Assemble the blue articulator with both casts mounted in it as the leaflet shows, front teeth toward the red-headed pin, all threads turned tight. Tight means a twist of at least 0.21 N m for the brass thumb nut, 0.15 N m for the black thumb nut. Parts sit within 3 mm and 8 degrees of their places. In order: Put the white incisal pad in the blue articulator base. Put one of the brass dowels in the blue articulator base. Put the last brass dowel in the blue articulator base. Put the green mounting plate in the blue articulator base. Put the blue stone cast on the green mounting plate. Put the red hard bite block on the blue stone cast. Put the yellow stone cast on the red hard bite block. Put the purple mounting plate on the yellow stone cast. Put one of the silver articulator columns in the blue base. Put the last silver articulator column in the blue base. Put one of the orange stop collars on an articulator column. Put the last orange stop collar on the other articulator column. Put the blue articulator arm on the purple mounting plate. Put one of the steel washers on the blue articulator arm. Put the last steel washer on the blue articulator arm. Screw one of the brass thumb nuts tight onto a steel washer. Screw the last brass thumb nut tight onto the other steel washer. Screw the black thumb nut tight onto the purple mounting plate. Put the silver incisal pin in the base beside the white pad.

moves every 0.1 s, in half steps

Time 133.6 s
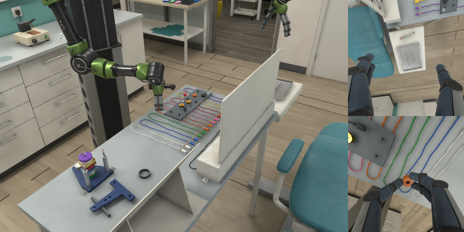C533 R481697578500600500499500400013t500486644i512514646m488517646e395635580 L630625644499600500435499576126t500575645i512426647m488426647e557549639

R428470374498544501500
R428470374498546501500
R428468374498546501500
R428468374498546501500
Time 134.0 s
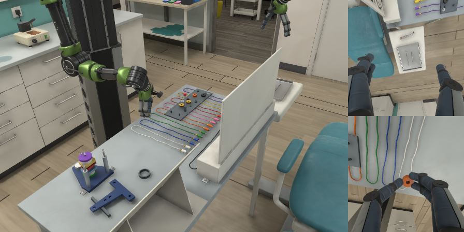C533 R467691552501600501468501405013t500486644i512514646m488517646e386637579 L630625644499600500435499576126t500575645i512426647m488426647e557550639

R429468376498546501500
R429468376498546501500
R428468374498544501500
R428468374498544501500
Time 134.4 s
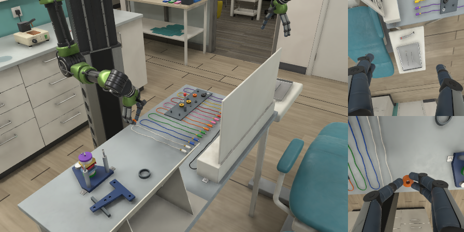C533 R454685530500600501443501418013t500486644i512514646m488517646e383637576 L630625644499600500435499576126t500575645i512426647m488426647e557550639

R428468374498542501500
R428468374498540501500
R428468374498538501500t500509497m500489496
R431470377498534501500
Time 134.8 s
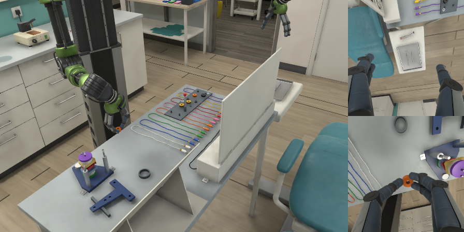C533 R442680507500600501424501435013t500486644i512514646m488517646e383636569 L630625644499600500435499576126t500575645i512426647m488426647e557550639

R437478391498528501500
R446490407498522501500
R460506432498516501500
R471520454500512500500
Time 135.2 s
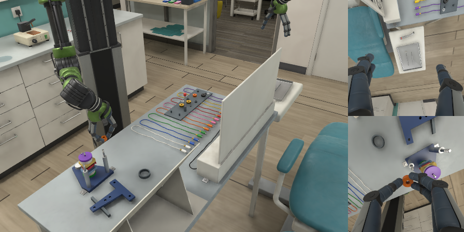C533 R432678490500600501415500447013t500485645i512514646m488517646e384634559 L630625644499600500435499576126t500575645i512426647m488426647e557550639

R483532478500508500500
R492536491
R496526498497502500500
R497512500
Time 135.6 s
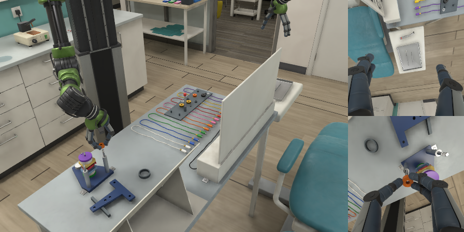C533 R430683487500600501413500450013t500485645i512514646m488517646e383633558 L630625644499600500435499576126t500575645i512426647m488426647e557550639

hold
hold
hold
hold
hold
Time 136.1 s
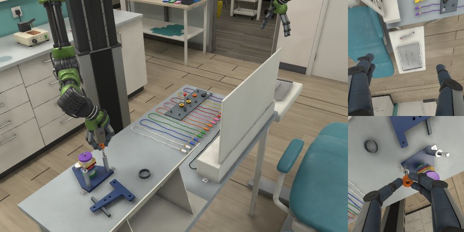C533 R430684487500600500413500450013t500485645i512513645m488517646e383634559 L630625644499600500435499576126t500575645i512426647m488426647e557550639

R498502501
R500504500500500503500
R501508502498500504500
R502508499498500504500i500495498m500489496
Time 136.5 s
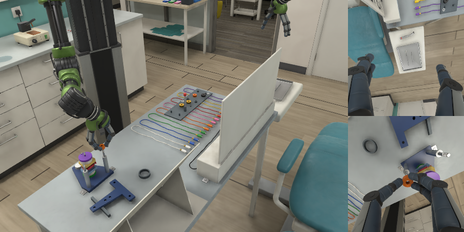C533 R431685487499600499413499450013t500485645i512513645m488517646e384633558 L630625644499600500435499576126t500575645i512426647m488426647e557550639

R500510500497500503500
R500506500
R498504501
R497504503
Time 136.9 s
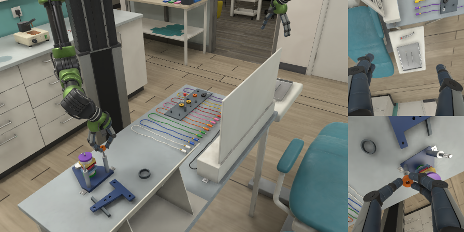C533 R431686486497600498413497450013t500485645i512514645m488517646e384634559 L630625644499600500435499576126t500575645i512426647m488426647e557550639

R496504501
R496506501
R497506500
R497508500
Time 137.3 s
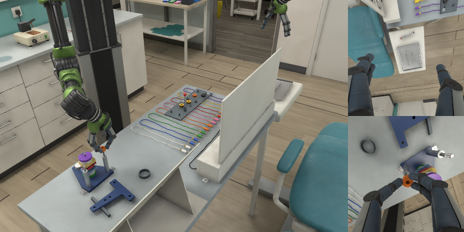C533 R431687487497600498413497450013t500485645i512514645m488517646e384634559 L630625644499600500435499576126t500575645i512426647m488426647e557550639

R497508500
R497508500
R498508501500492500500
R497510503500480500500
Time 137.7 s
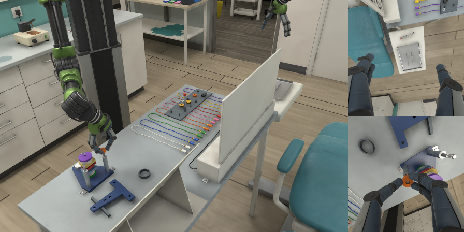C533 R431689486497600498414497449013t500485645i512514645m488517646e384634559 L630625644499600500435499576126t500575645i512426647m488426647e557550639

R497510503500468500500
R497510503502462499500
R498508501
R497508500500502500500
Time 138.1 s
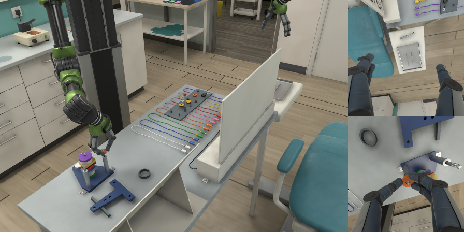C533 R431691487498600498425497434013t500485645i512514645m488517646e385633556 L630625644499600500435499576126t500575645i512426647m488426647e557550639

R497508500500524500500
R497506500500536500500
R497506500500532500500
R497508500500520500500
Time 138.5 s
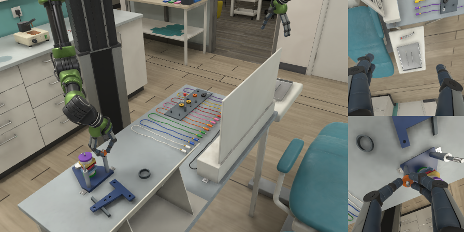C533 R431692487497600499415497447013t500485645i512514645m488517646e384633558 L630625644499600500435499576126t500575645i512426647m488426647e557550639

R497510500
R496510501
R497510500
R496510501
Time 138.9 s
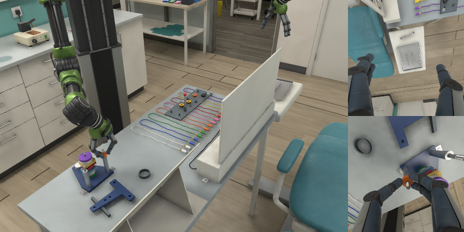C533 R431694486497600499413497450013t500485645i512514645m488517646e384633558 L630625644499600500435499576126t500575645i512426647m488426647e557550639

R498508501
hold
hold
hold
Rt500505498i500497499m500494498
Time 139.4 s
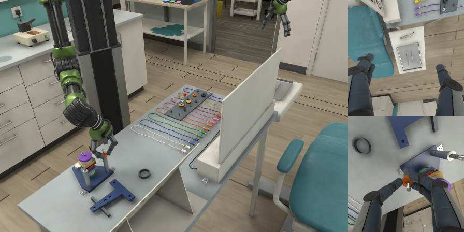C533 R431695487497600499413497450013t500485645i512514646m488517646e384633558 L630625644499600500435499576126t500575645i512426647m488426647e557550639

R496500501500502500500t500499500i500499500m500499500
Rt500498500i500502500m500502500
R496496501500500500500t500497500i500503500m500503500
R498478501t500497500i500504500m500504500
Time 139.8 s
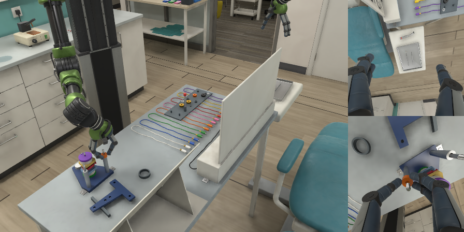C533 R431695487497600499413497451018t500483645i512516646m488519646e384634559 L630625644499600500435499576126t500575645i512426647m488426647e557550639

R500456506t500501500i500501500m500500499
R507436515t500495500i500505500m500504500
R515428532t500495500i500505500m500502500
R530430553i500505501m500503501
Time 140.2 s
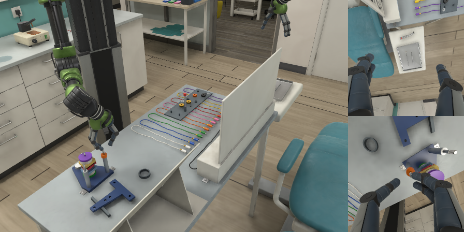C533 R433684490497600498413497451026t500478645i512521646m488522646e384634560 L630625644499600500435499576126t500575645i512426647m488426647e557550639

R543438577t500497501i500503501
R557452599502500499500
R565466615t500499500i500501500
R572480626
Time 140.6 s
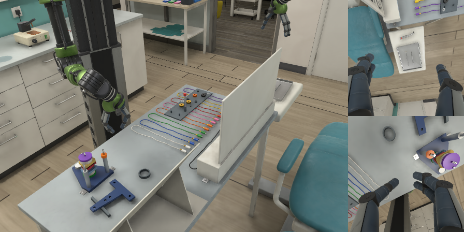C533 R444676508497600498413497451030t500476646i512523647m488523647e383636569 L630625644499600500435499576126t500575645i512426647m488426647e557550639

R574492629
R574500629
R574504629
R576506630
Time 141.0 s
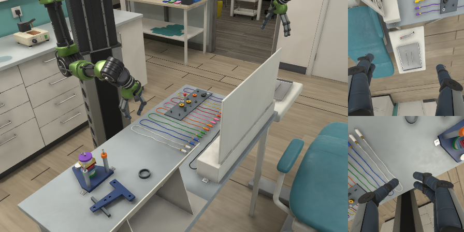C533 R459676532497600499413497451030t500476645i512523646m488523647e381638578 L630625644499600500435499576126t500575645i512426647m488426647e557550639

R576506630502500496500
R576506630
R574506629
R574508629
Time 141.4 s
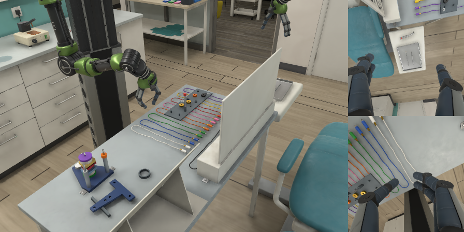C533 R473677555498600499413498451030t500476645i512523646m488523647e381638582 L630625644499600500435499576126t500575645i512426647m488426647e557550639

R577508629
R577508629
R577506629
R576506630
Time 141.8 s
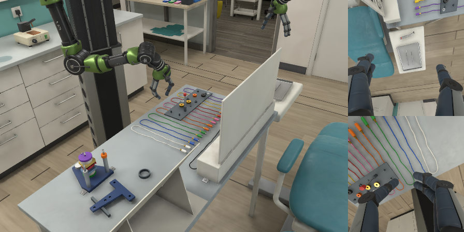C533 R487678578498600499413498451030t500476645i512523646m488523647e387637583 L630625644499600500435499576126t500575645i512426647m488426647e557550639

R576506630
R576506630502500496500
R576506630
R576506630
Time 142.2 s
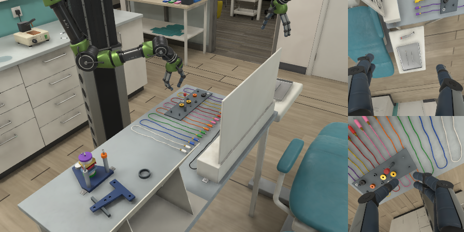C533 R502680602499600499413499451030t500476645i512523646m488523647e399635587 L630625644499600500435499576126t500575645i512426647m488426647e557549639

R577504629
R577504629
R577506629
R575512626
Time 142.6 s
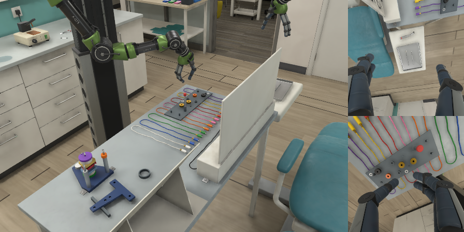C533 R516681625499600499413499451030t500476645i512523646m488523647e415628595 L630625644499600500435499576126t500575645i512426647m488426647e557549639

R571520619
R557530596
R543540574
R524544543
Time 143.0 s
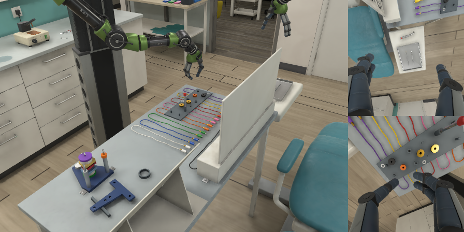C533 R527687643499600499413499450030t500476645i512523646m488523647e430617605 L630625644499600500435499576126t500575645i512426647m488426647e557549639

R511540522
R502526506
hold
hold
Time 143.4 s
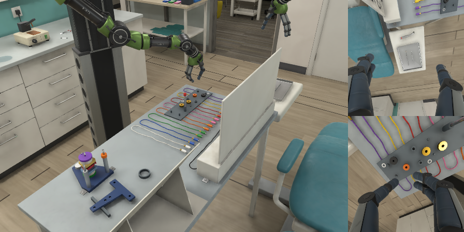C533 R528692644500600500413499451030t500476645i512523646m488523647e434613608 L630625644499600500435499576126t500575645i512426647m488426647e557549639

R496498498502500499500
hold
hold
R497498500
R497506500e507502502 L490506501e500518500
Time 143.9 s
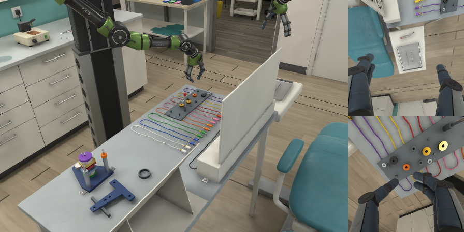C533 R528692644500600500413500450030t500476645i512523646m488523647e433613607 L630625644499600500435499576126t500575645i512426647m488426647e557549639

R497522500e507518502 L490522501e500532500
R497540500e507534502 L490540501e498552501
R497554500e508540503 L493552501e498572501
R497560500e511540504 L493558501e498580501
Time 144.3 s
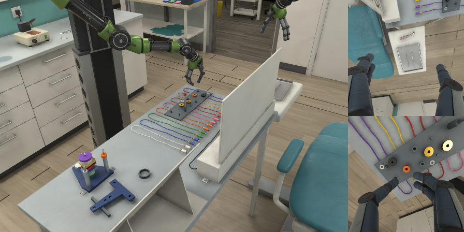C533 R528699644500600500413500451030t500476645i512523646m488523647e434619608 L630632644499600500435499576126t500575645i512426647m488426647e557556639

R496556501e508542503 L493554501e498574501
R496552501e507544502 L491550502e498566501
R496546501e504546502 L490544501e498558501
R494538500e500550500 L490536501e501544502
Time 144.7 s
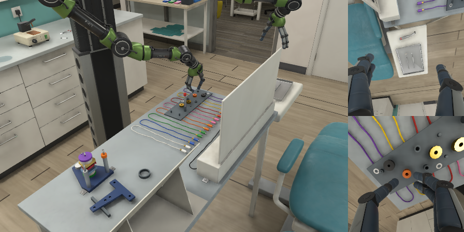C533 R528709644500600500413500451030t500476645i512523646m488523647e434628608 L630642644499600500435499576126t500575645i512426647m488426647e557567639

R496522498e500536500 L490520501e501526502
hold
R497498500
hold
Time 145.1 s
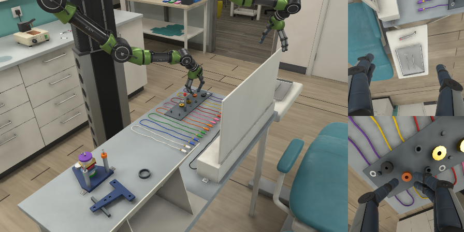C533 R528712644500600500413500450030t500476645i512523646m488523647e433633607 L630645644499600500435499576126t500575645i512426647m488426647e557569639

hold
hold
hold
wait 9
R496508501
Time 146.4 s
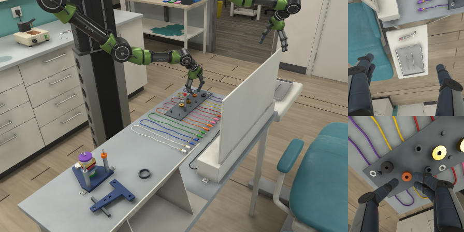C533 R528712644500600500413500451030t500476645i512523646m488523647e433633607 L630645644499600500435499576126t500575645i512426647m488426647e557569639

R494520500
R494526500
R494524500t500503500i500496500m500496500
R497514500t500504500i500495500m500495500
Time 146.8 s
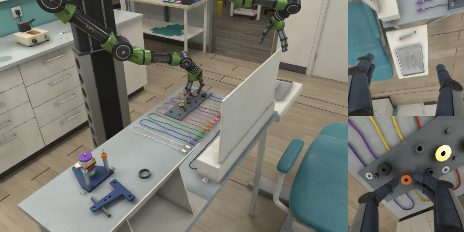C533 R528716644500600500413500450029t500476645i512523646m488523647e435631608 L630645644499600500435499576126t500575645i512426647m488426647e557569639

R497506500t500504500m500495500
Rt500504500i500495500m500495500
Rt500504500i500495500m500495500
Rt500504500
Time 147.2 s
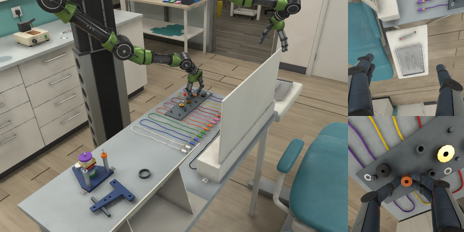C533 R528717644500600500413500450018t500481645i512517646m488517647e436631608 L630645644499600500435499576126t500575645i512426647m488426647e557569639

Rt500502499i500499499m500498499
Rt500506497i500496498m500495497
R496494501t500511495i500492496m500491496
R494480500t500511496
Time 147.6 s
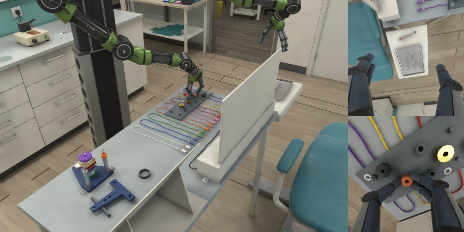C533 R528717644500600500413500451014t500484644i512515646m488515645e436631608 L630645644499600500435499576126t500575645i512426647m488426647e557569639

R493464498500502500500i500492497
R489440491500504500500m500493498
R483422478500506500500i500491497
R470412457499508498500
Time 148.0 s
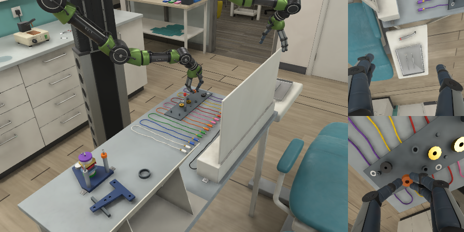C533 R527708643500600500412500452013t500485644i512515646m488514645e430636606 L630645644499600500435499576126t500575645i512426647m488426647e557569639

R458412436500510500500
R444422414498512501500
R434432399498512501500
R426446384498514501500
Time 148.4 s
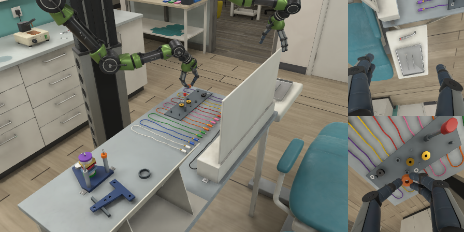C533 R518693629501600500409501458013t500484644i512515646m488514646e418646598 L630645644499600500435499576126t500575645i512426647m488426647e557569639

R422456380498516501500
R422466377500516503500
R421474375500516503500
R420482374498518501500
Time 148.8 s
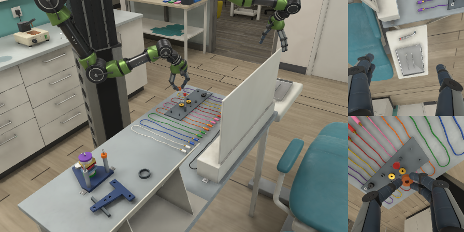C533 R504686607501600501405501467013t500484644i512515646m488514646e404653590 L630645644499600500435499576126t500575645i512426647m488426647e557569639

R418486375498518501500
R418490375498518501500
R420490374498518501500
R420490374498520501500
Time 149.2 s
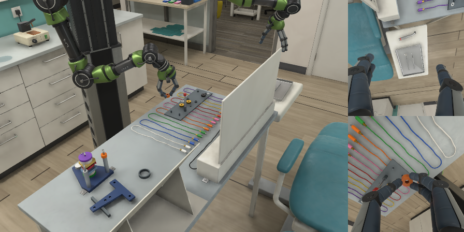C533 R490684584501600501402501479013t500484644i512515646m488514646e390657585 L630645644499600500435499576126t500575645i512426647m488426647e557569639

R420490374498520501500
R420492374498520501500
R420492374498520501500
R420490374498520501500
